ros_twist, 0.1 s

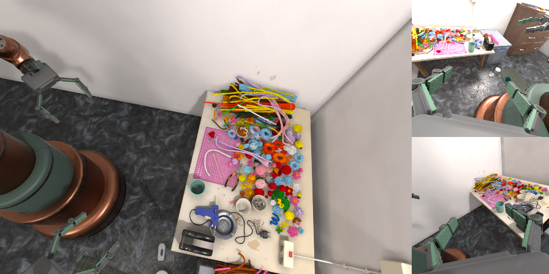R 234 -420 753, 85 33 -41, 35 -94 -1, 125. L 314 41 722, 25 -80 -54, -96 -27 -4, 138. Camera 454 -578 1437, 28 32 -91, 83 -56 6

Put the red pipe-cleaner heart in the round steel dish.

right_twist: {linear: {x: 0.205, y: 0.063, z: 0.045}, angular: {x: -0.06, y: 0.17, z: 0.16}}
right_gripper: {position: 0.085}
left_twist: {linear: {x: 0.000, y: 0.000, z: 0.000}, angular: {x: 0.00, y: 0.00, z: 0.00}}
left_gripper: {position: 0.138}
